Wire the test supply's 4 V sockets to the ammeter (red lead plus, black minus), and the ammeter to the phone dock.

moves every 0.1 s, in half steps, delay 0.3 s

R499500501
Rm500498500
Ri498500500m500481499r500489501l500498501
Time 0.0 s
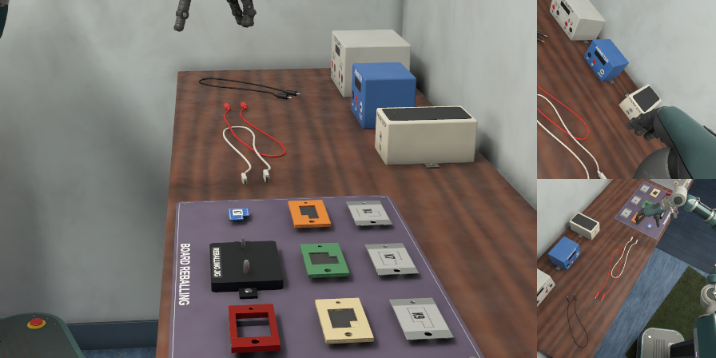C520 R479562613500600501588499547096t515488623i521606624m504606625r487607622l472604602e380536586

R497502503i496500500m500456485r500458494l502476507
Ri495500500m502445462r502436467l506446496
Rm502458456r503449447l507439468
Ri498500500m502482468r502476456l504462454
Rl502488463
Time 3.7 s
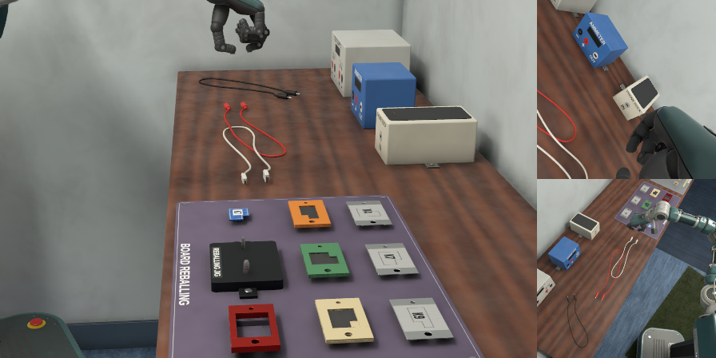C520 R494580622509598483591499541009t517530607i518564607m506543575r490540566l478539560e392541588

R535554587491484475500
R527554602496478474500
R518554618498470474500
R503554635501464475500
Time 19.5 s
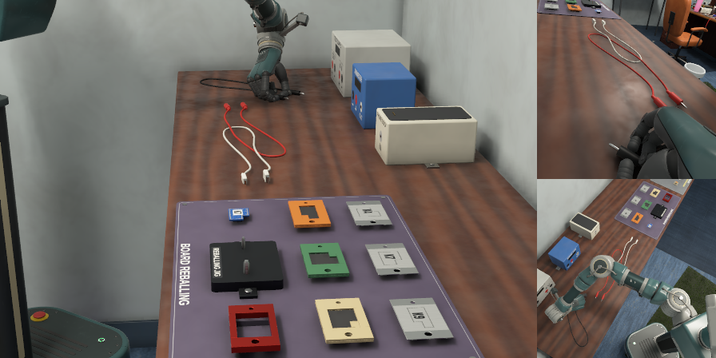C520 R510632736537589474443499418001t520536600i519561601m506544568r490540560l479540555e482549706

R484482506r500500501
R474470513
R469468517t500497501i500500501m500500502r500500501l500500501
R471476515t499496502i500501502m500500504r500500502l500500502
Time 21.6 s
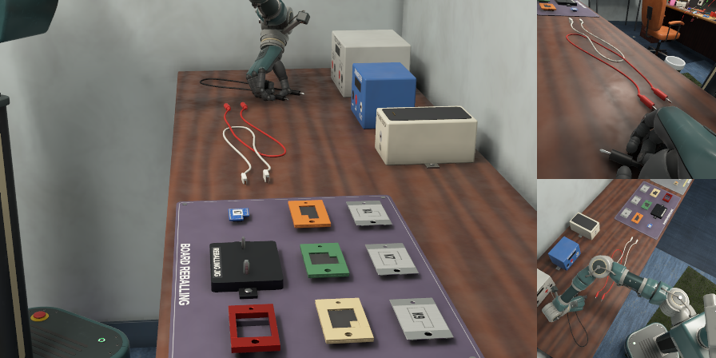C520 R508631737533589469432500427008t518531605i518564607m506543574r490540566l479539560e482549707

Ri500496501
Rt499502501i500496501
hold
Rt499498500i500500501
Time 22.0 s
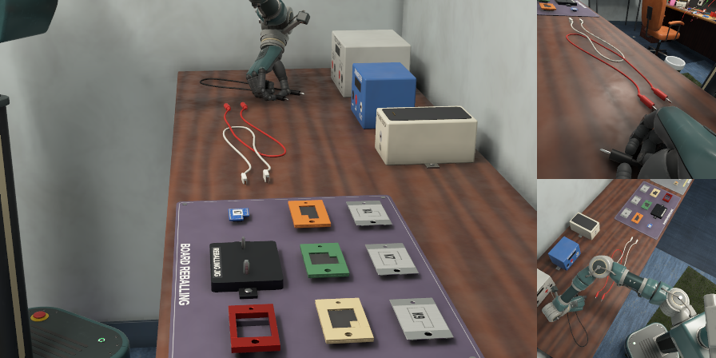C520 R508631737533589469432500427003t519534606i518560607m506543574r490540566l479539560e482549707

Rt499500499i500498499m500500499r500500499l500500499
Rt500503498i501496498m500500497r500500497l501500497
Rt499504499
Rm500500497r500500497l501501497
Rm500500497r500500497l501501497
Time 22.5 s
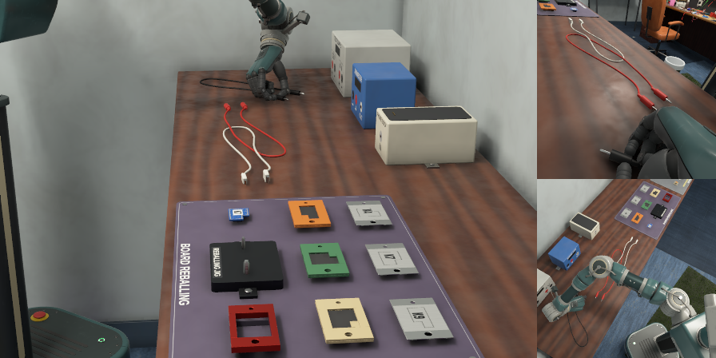C520 R508631737533589469432500427002t519534605i518558607m506543573r490540565l478539559e482549707

Ri500496500m500500497
Rm500500497r500500497l500500498
Rt499504499m500500497r500500497l500500498
R497496497
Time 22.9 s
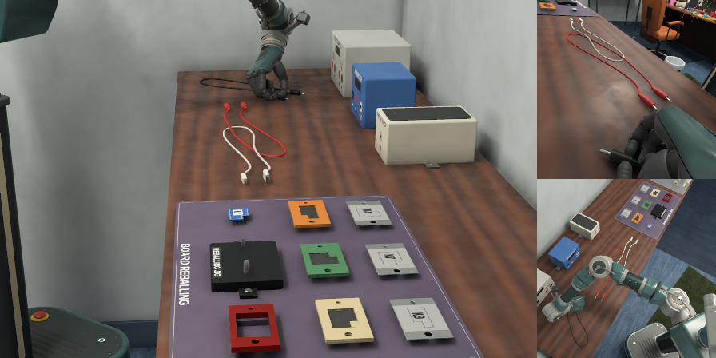C520 R509631737533589469432500427000t519535605i519558606m507544569r491540561l480540555e482549707

R499472493500496500500m500500497r499501498l500501498
R504450483500488497500m500500497
R506440468504478496500t500502500i500497499m500501498
R514448453506468495500i500498499m500501501r500502500
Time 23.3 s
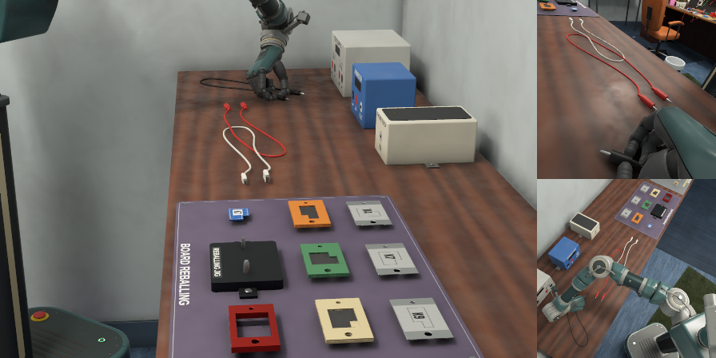C520 R509629736533589470433500426000t518535605i518557608m507544566r490540558l479540553e482548706

R521464443506464495500m500500503r500501501l500500501
R526480439506462495500r500501502l500500502
R527490438507462496500m500500502r500500502
R530494438507462496500
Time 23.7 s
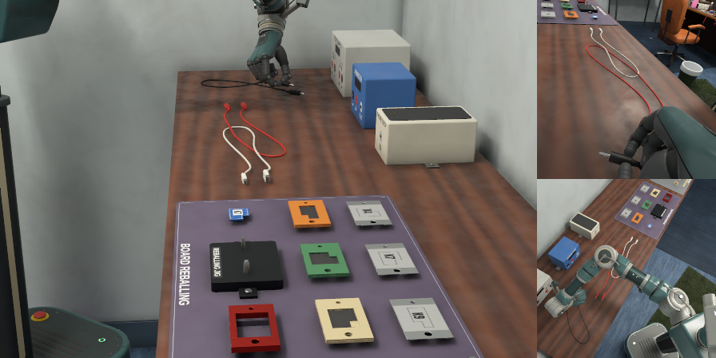C520 R512619729540589479447504415002t518535606i518557608m507544564r490542557l479541552e482543690

R533500438507464496500
R540506440507464496500t501503499m500500501
R545510443507462496500t501502499
R549516453507464499500t501503499i501497499
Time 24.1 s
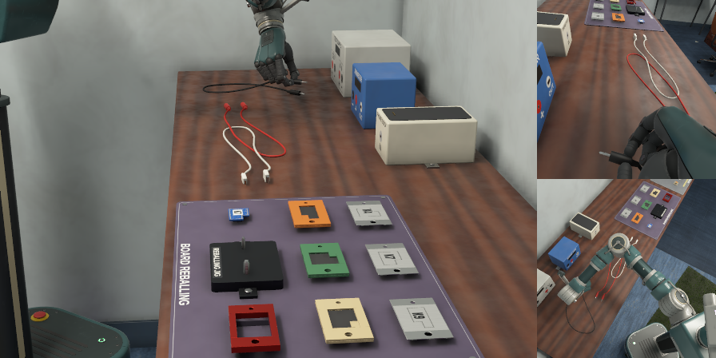C520 R520617715546589499476511404001t518535606i518558608m507544567r490542560l478541554e478546668

R553520466507470499500t501503498i501496498m500500499r500500499
R551520481504480499500t501504498m500500498l500500499
R540516494t500505498m500500497r500501498l500500498
R524510500t500505498i500495498r500501498l500501498
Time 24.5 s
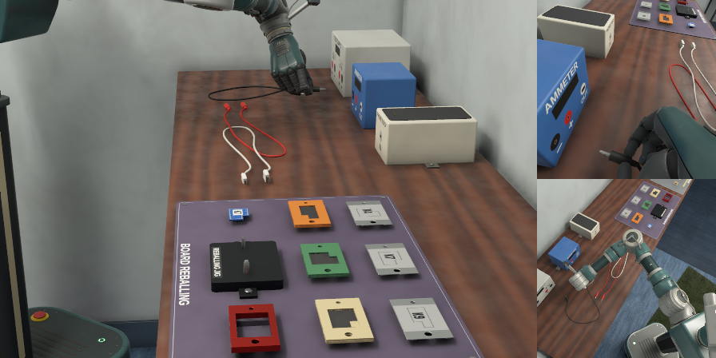C520 R531620706545588515501517401001t518535606i519557608m507544567r490542560l478541554e471553654

R508504500t500503499i500497499m500501498
Rt500502499i500498499m500500501l501500500
Rr500499501l501499501
Rm500499503r500499502l501499502
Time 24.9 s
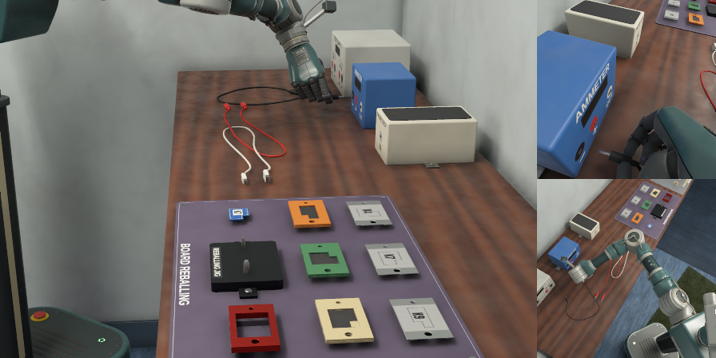C520 R538622706545588518505517402000t518535606i518557608m507544565r490543558l478541552e472553655

R499498501
R503498506500498497500
R507496507
R508498506500498497500
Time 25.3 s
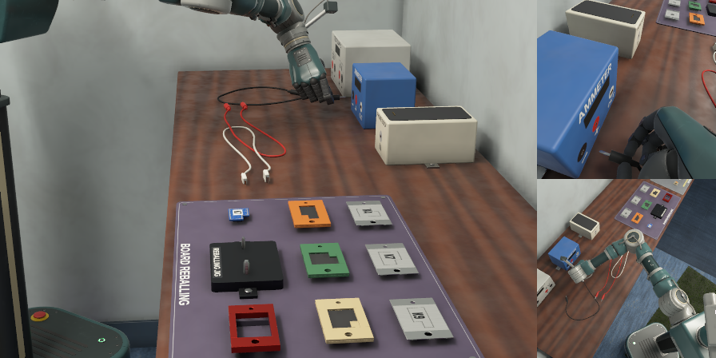C520 R538622706545588518505517402001t518535606i518558608m507544567r490542559l479540554e472553655

R508498506
R508498503500498497500
R507498502
R507500499
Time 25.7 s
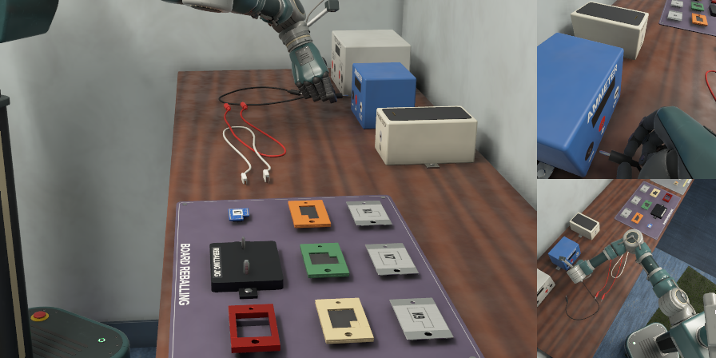C520 R540622707546587518506517402001t518535606i518558608m507544567r490542559l479540554e473552657

R506500500
R504500499
R503500500
R500500500
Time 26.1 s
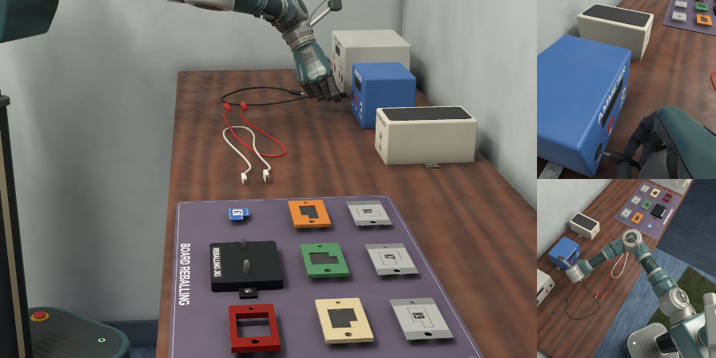C520 R543621708547586519507517402001t518535606i518558608m507544567r490542559l479540554e474551658

hold
hold
hold
Rt501505498i501495497m500500501r500500501l500500501
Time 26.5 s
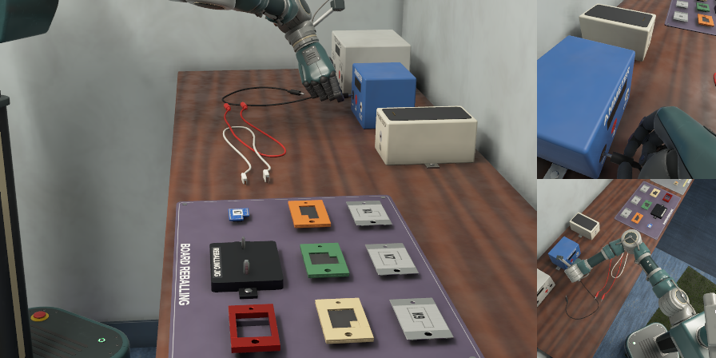C520 R543621708547586519507517402000t518535606i518557608m507544567r490542559l479540554e474551659

R497500500t502508496i502492495m500501500r499500500l501500500
R503500500t502510495i502490494m500501498r500501498l500501499
R508498500m500500497l500501498
R513498502t502513493i502488493m500500497r500501497
R514498501t502515492i503486492l500500498
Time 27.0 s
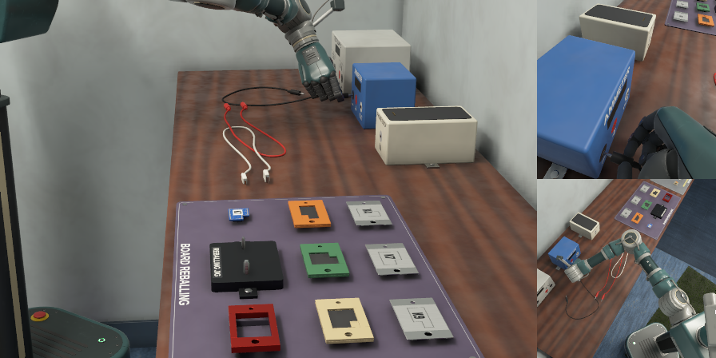C520 R544621708547586519507517402000t518535606i519557608m507544567r490542559l479541554e474551659

R514498501t503517491i503484490m500501498
R515498502t504519489i503482488e509500516
R515498502t505520487i505480486
R515498502t505521486i505479485
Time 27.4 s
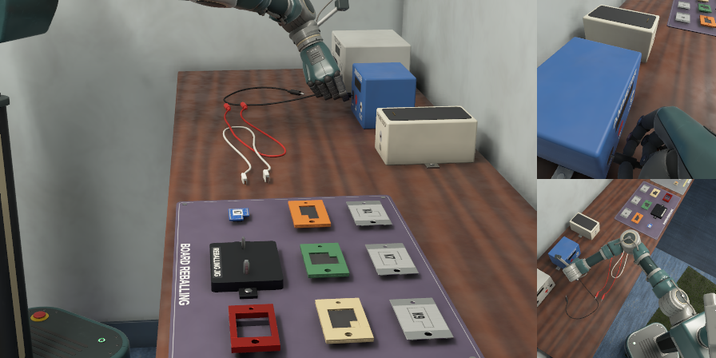C520 R546621708547586518507517402000t517536606i519557608m507544564r490543557l478541551e475550661

R513498502r500501499l500501500
hold
hold
hold
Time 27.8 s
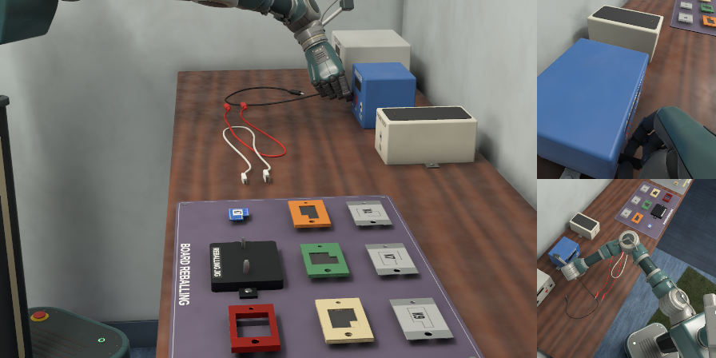C520 R548621709546587518507517402000t517537606i518557608m507545563r490543556l478541551e476551662

R501498499t503511494i503488493
R497498497t500499500i500499500
R497498497i500501500
Rt499498500i498502500
Rt500498500i499503500
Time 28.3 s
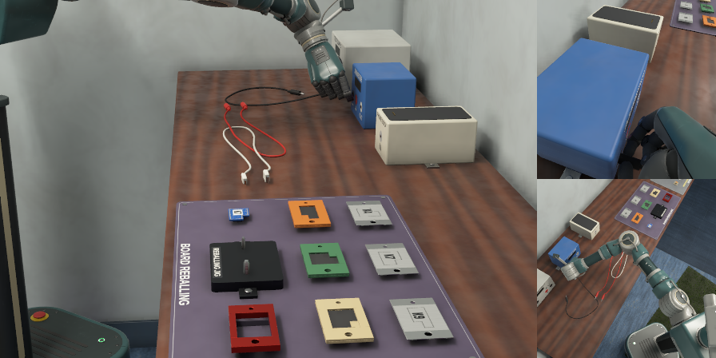C520 R548621708547586519507517402001t517536606i520557609m507545563r490544556l478542551e475551662

R494498497t500497500i499503500
R490488495t501494502i499505499m500499504r500498503l500499501
R488474495t500496500m500499506r500499503l501497503
R479464495t501498500m500500506r500498506l501498506
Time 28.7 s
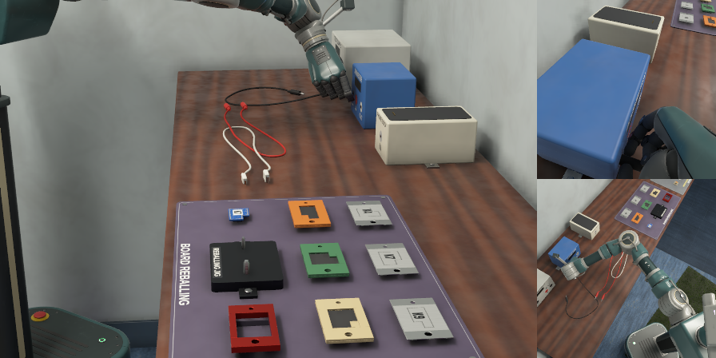C520 R549621708547586518507517402005t517533606i518561608m507545563r490543556l478542551e475551661

R472460493m500500506r500499504l501499504
R468462494m500500505l500500502
R469468496m500499504r500500502l500500502
R479482497r500500502
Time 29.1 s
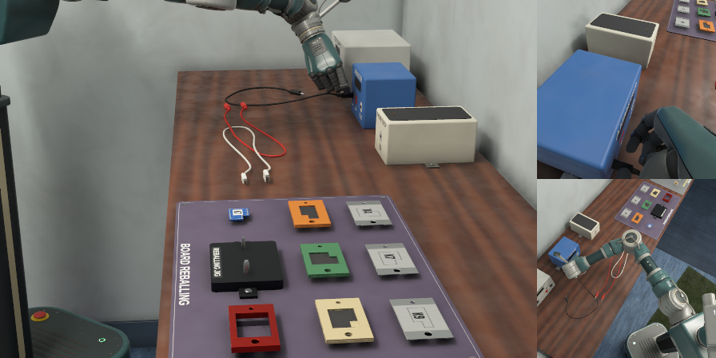C520 R544613707547586519507517402010t518530606i518564608m507544571r490541562l479540556e473552657

hold
R497500500m499500501r500500502l500500502
hold
R494498503
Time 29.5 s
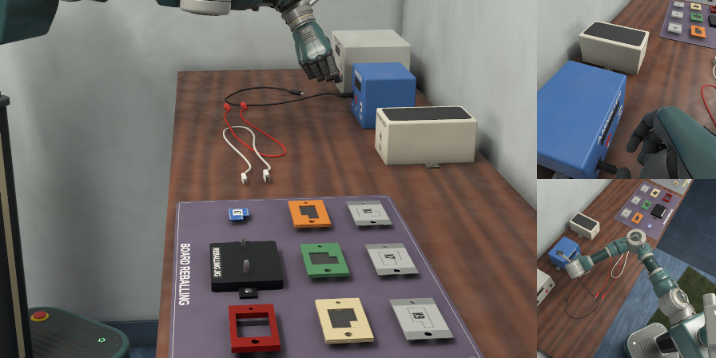C520 R541610707547586519507517402009t518530606i518564608m507543573r490541564l478540558e471554654

R486486518499508501500r500499501l501499501
R474474537497516500500
R461470562494524500500
R452476575491530502500
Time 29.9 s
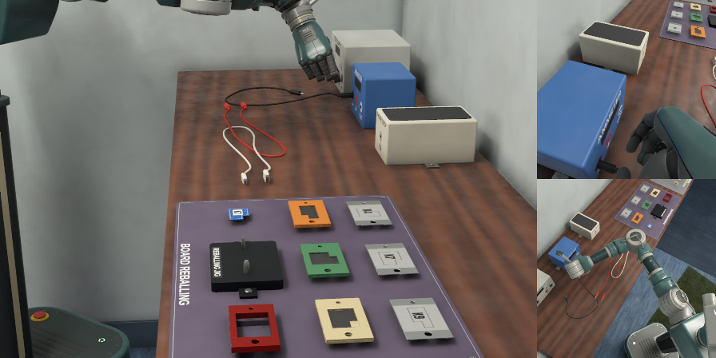C520 R540608709547587516503517401009t518530606i518564608m506543574r490541565l479539560e472553655

R449486584490536504500
R448498582490538504500
R448508582493538504500
R448518579493538504500
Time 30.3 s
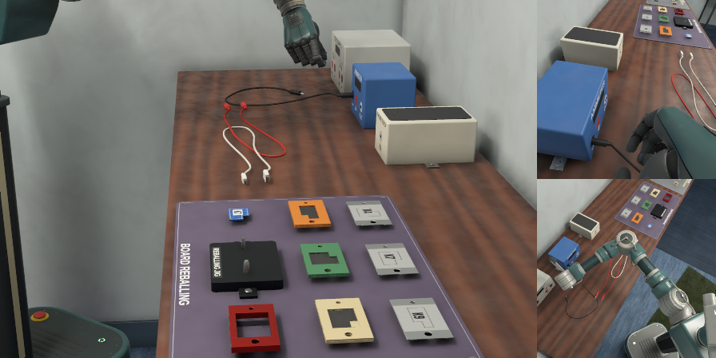C520 R532603722548587502484511402009t518530606i518564608m506543574r490540566l479539560e479545673

R449532578493536507500
R451544577493536507500e498514620
R457556566494532505500e491520610
R465562551497524503500e490528593
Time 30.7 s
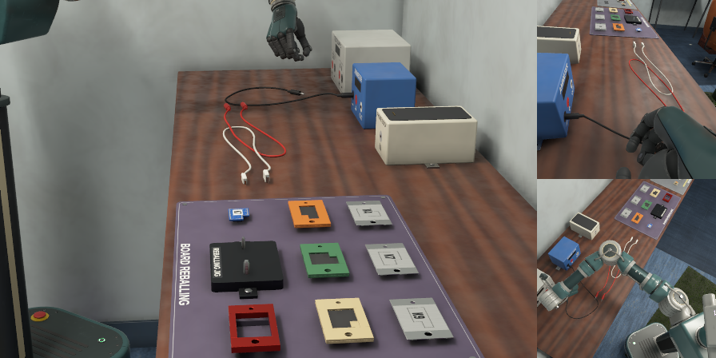C520 R520608741542589482454503411009t518530606i518564608m506543574r490540566l479539560e483544697

R477556531499514501500
R485544516
R491524505501502501500
hold
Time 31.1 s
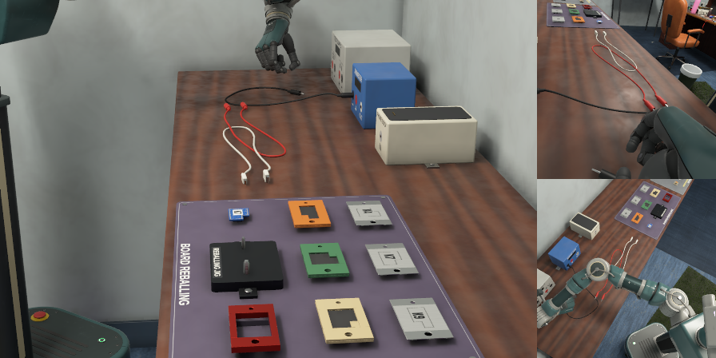C520 R514619750537589473441500419009t518530606i518564608m506543574r490540566l479539560e481549715

hold
R497500497
hold
hold
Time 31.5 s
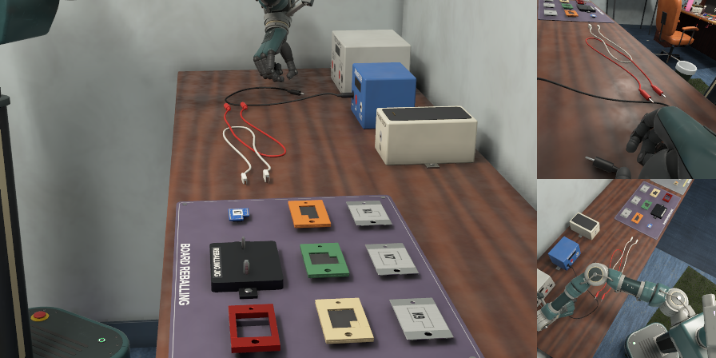C520 R514622751536589473440500420009t518530606i518564608m506543574r490540566l479539560e480550717

hold
hold
R496498498
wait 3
R505508493
R512518489
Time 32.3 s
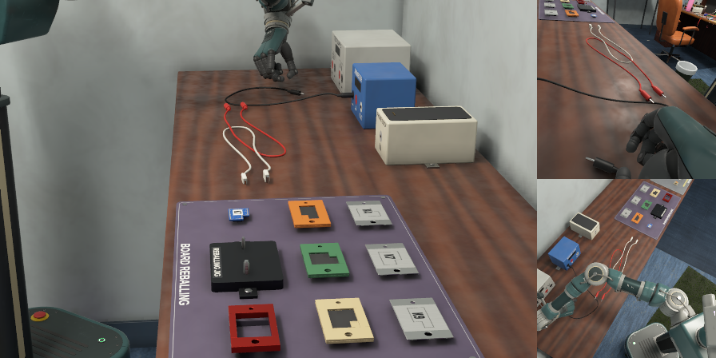C520 R514622751536589473441500420009t518530606i518564608m506543574r490540566l479539560e481550717

R515526487
R513528488
R508528490
R502524493
R499518496
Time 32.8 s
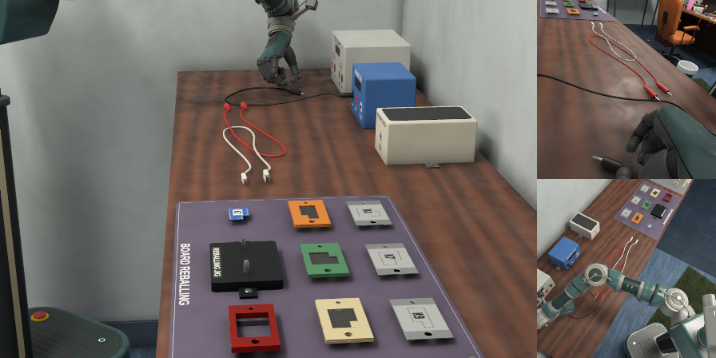C520 R517626749536589473440500420009t518530606i518564608m506543574r490540566l479539560e480553717

R497512497
hold
Rt499500501
Rt499504501i500496501
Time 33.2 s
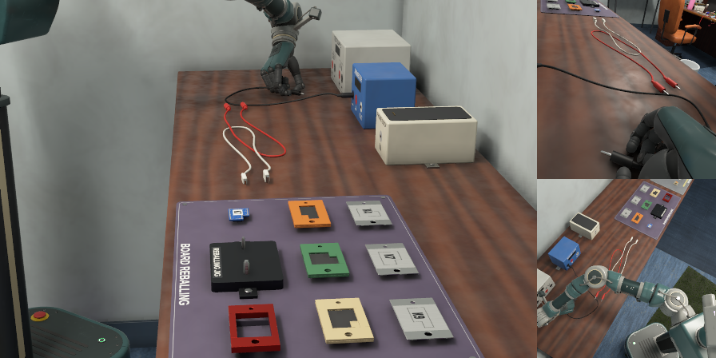C520 R518630748537589473440500420009t518530606i518564607m506543574r490540566l479539560e480555718

hold
Ri500496501
R497508500t499503500i500495500
Ri500495500
Ri500495500
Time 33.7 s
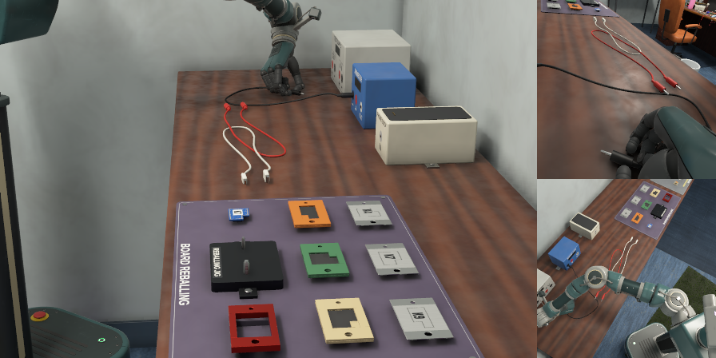C520 R518630748536589473441500420005t518533606i518562608m506543574r490540566l479539560e480555718

Rt499498500i500500501
Rt499500499i500499499m500500499l500501499
Rt500503498i501497498m501500497r500500497l500500497
Rl501500497
